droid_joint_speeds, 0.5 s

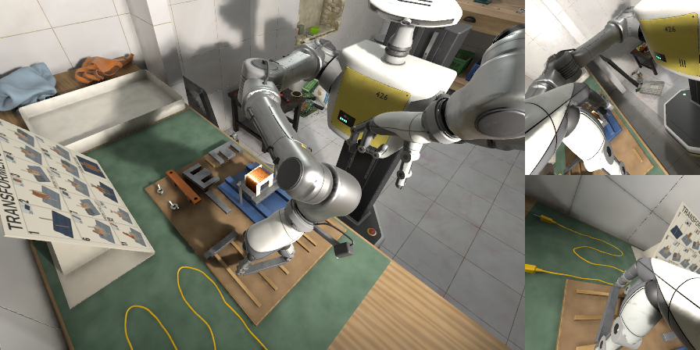R joints 104 10 -75 55 -117 94 -89, 681 148 74, 1 -1 -100, 89 -46 2, 63, tips 10 -3 134, 16 104 136, 7 48 68, -11 47 60. L joints 110 89 -70 126 149 -69 -35, 414 191 244, 0 -1 -100, 14 99 -1, 103, tips 9 9 133, 26 -111 135, 7 -111 135, -11 -44 71. Torso joints 562. Base. Camera 844 303 602, -46 -49 -74, -75 66 3

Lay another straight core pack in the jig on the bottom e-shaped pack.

[0.09, -0.07, -0.11, -0.15, 0.21, 0.36, 0.54, 0.54, 0.000, 0.000, 0.000, 0.000, 0.000, 0.000, 0.000, 0.000, 0.000, 0.000, 0.000, 0.000, 0.00, 0.00, 0.00, 0.00, 0.00, 0.00, 0.00, 0.00, 0.000, 0.000, 0.000, 0.000, 0.000, 0.000, 0.000, 0.000, 0.000, 0.000, 0.000, 0.000, 0.000, 0.000, 0.000, 0.000]
